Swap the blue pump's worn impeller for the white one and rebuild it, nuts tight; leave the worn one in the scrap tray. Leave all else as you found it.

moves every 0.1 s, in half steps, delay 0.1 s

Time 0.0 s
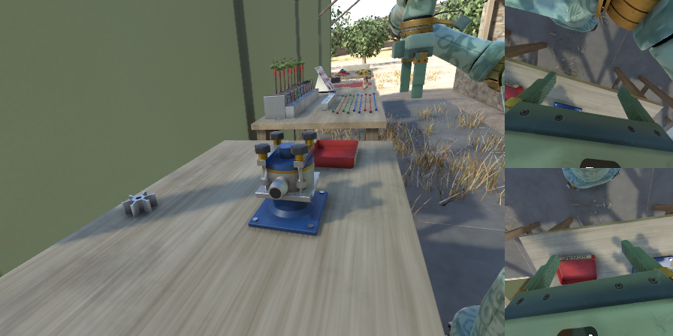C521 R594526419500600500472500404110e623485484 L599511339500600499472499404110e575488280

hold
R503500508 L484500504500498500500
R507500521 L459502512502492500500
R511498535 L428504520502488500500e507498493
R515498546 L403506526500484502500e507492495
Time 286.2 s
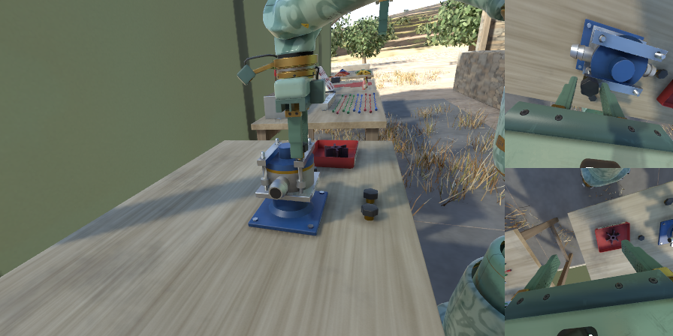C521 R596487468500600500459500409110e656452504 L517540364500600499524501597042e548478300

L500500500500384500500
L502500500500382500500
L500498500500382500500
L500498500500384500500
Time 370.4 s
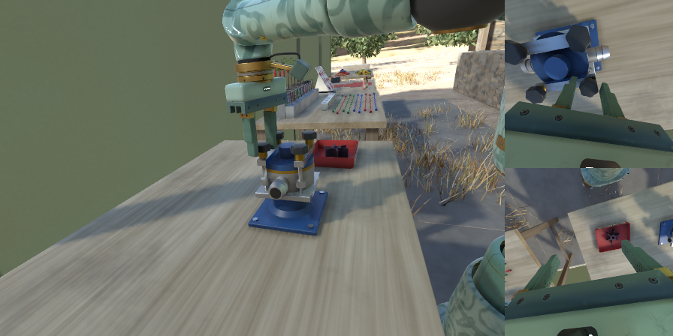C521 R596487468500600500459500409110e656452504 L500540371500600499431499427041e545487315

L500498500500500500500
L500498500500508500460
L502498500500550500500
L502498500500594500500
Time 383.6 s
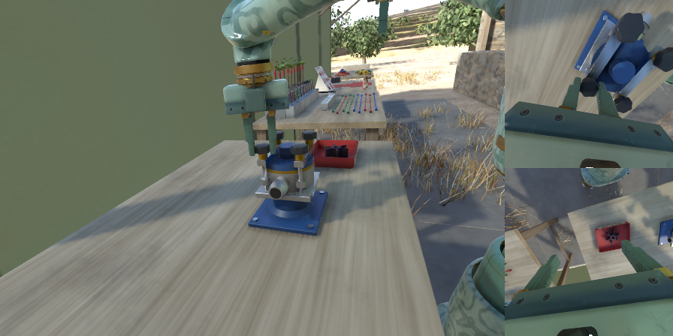C521 R596487468500600500459500409110e656452504 L500541371501600499598499481029e545474317

hold
hold
hold
hold
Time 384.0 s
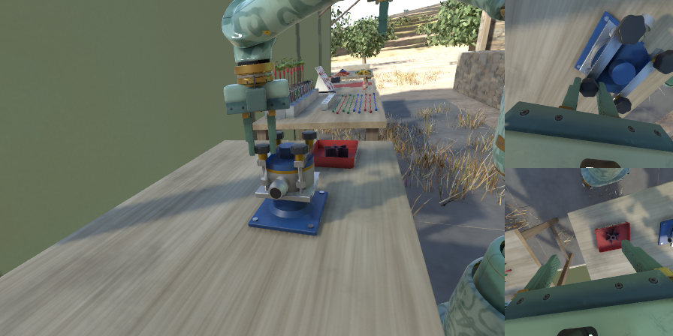C521 R596487468500600500459500409110e656452504 L500541371500600499600500494029e545475317

L502498498500530500500
L502498498500564500500
L500498500500580500500
L500498500500578500500
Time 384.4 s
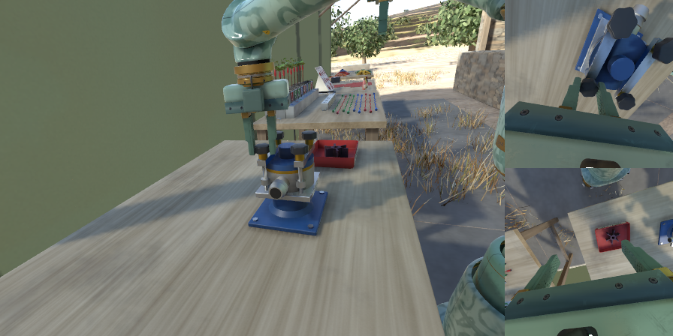C521 R596487468500600500459500409110e656452504 L500541371501600499596499474029e545474317

L500498500500550502500
L500498500500522502500
hold
hold
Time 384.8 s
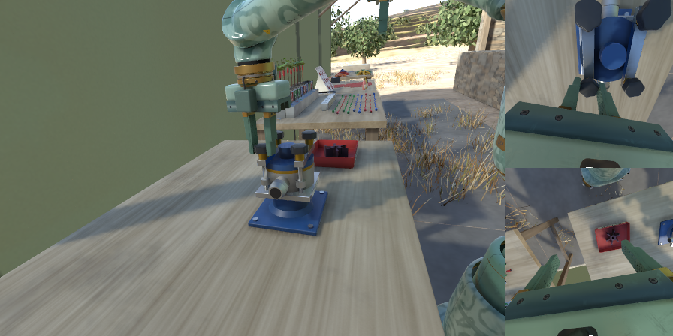C521 R596487468500600500459500409110e656452504 L500541371500600499581499441030e545474317

L500498500500504500513
hold
L502500500500502500500
hold
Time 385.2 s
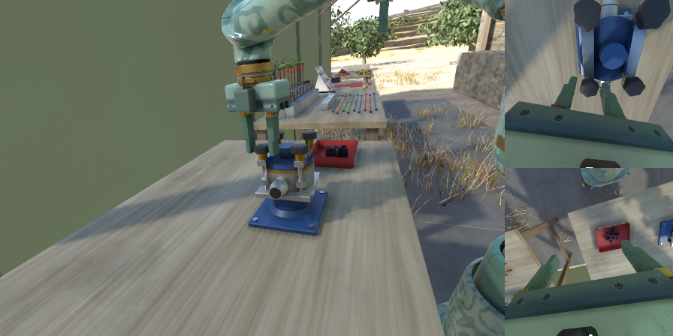C521 R596487468500600500459500409110e656452504 L500541371500600499580499440043e545474317

L502496498
L502474498
L502454500500494500500
L504452501500464500500
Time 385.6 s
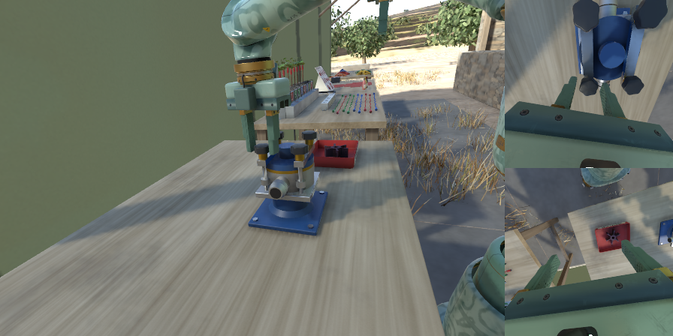C521 R596487468500600500459500409110e656452504 L500539371500600499580499440043e546472317

L509464505500432500500
L515476508500414500500
L522482511500404500500
L522488511500398500500
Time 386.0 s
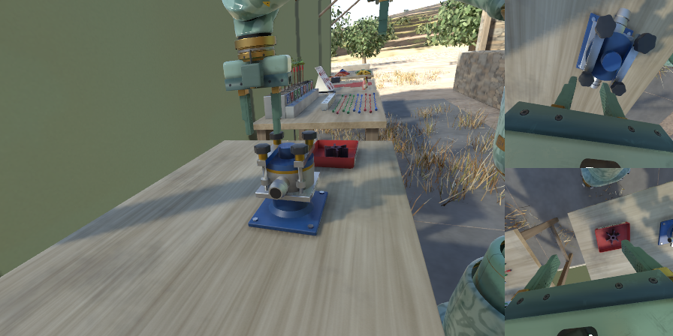C521 R596487468500600500459500409110e656452504 L502531372500600499598500480043e546469316

L520494509500398500500
L518496510500398500500
L518496510500396500500
L522496511500396500500
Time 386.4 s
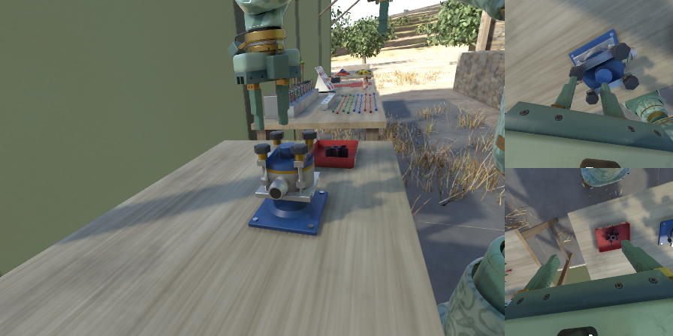C521 R596487468500600500459500409110e656452504 L506529374500600499583501555043e546469315

L522498511500398500500
L524498513502396500500
L524498513502396500500
L526500512500396498500
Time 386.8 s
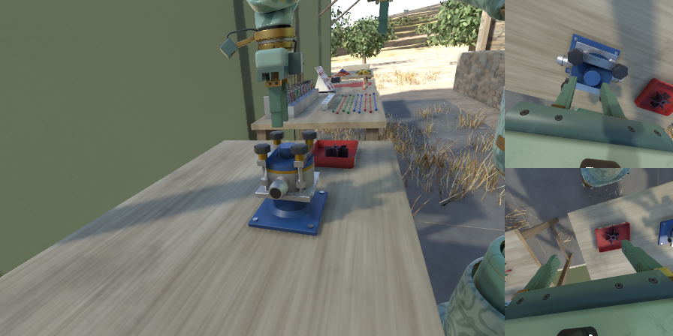C521 R596487468500600500459500409110e656452504 L511529377500600499519501598043e546471315

L526500514500396498500
L524500515500396500500
L524500513500396500500
L522502511500396500500
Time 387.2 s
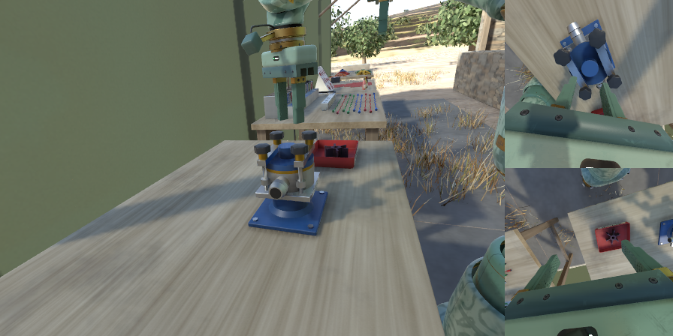C521 R596487468500600500459500409110e656452504 L516529380500600499443501582043e546473315

L520502509500398500500
L520502509500396498500
L520502509500398498500
L520506511500400500500
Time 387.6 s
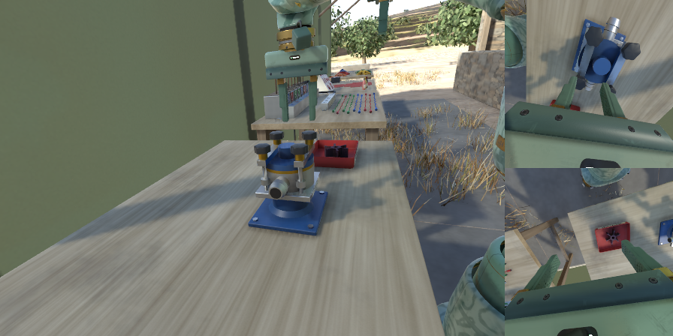C521 R596487468500600500459500409110e656452504 L520529383500600499402500517043e545477316

L522508511500402500500
L520512509500410500500
L515516508500420500500e501546506
L508512503500448500500e501548506
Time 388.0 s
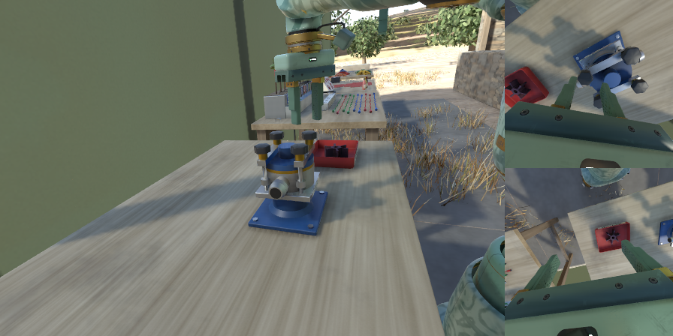C521 R596487468500600500459500409110e656452504 L525531385500600499415499447043e545482317

hold
L502500500500498500500
hold
hold
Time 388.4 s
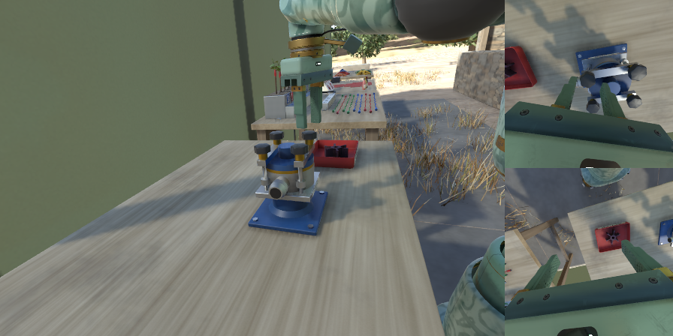C521 R596487468500600500459500409110e656452504 L525533386500600499430499429043e545488318

L502510502
L501524504500502500500
L500532502
L502532500500500500497
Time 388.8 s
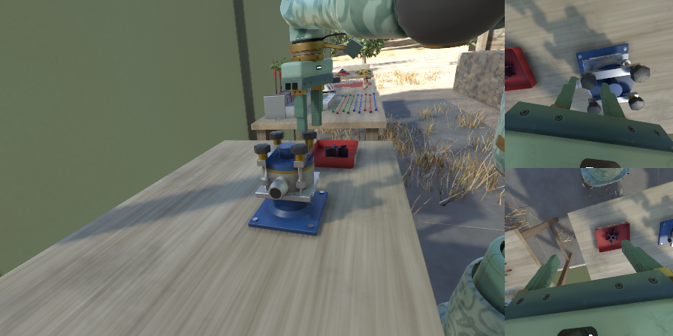C521 R596487468500600500459500409110e656452504 L526535386500600499429499429043e545490318

L502522500
L500510500502504500461
L500502500502542500500
L502502500500588500500
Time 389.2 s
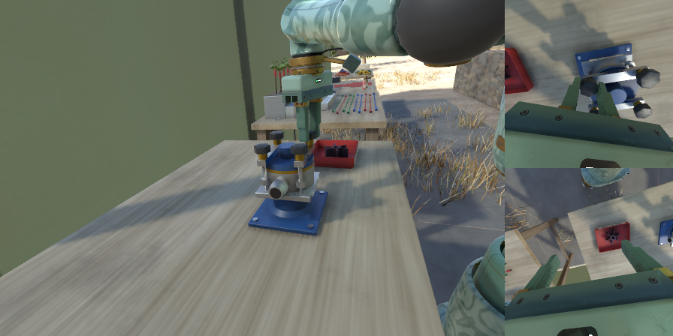C521 R596487467500600500459500409110e656452504 L526540386500600499429499430029e546493318

L502502500500612500500
L502502502500618500500
L502502502500618500500
L504502501500618500500
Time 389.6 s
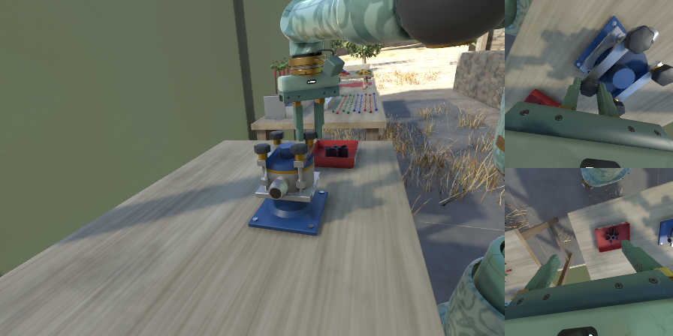C521 R596487467500600500459500409110e656452504 L525540386500600499400500499029e545489317

L504502501500618500500
L504502501500618500500
L504502501500618500500
L504502501500618500500
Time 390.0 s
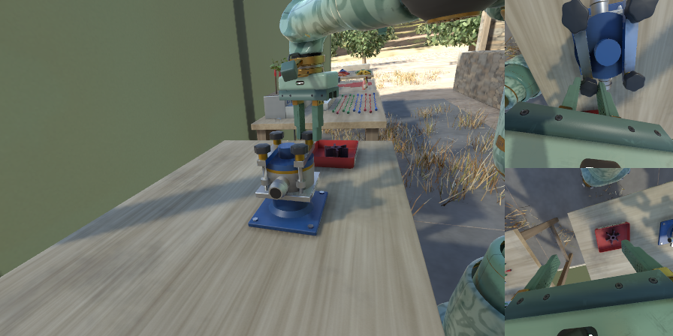C521 R596487467500600500459500409110e656452504 L525540386500600499437501577029e545484318

L504502501500618500500
L504502501502618500500
L506502501502618500500
L506502499502618500500
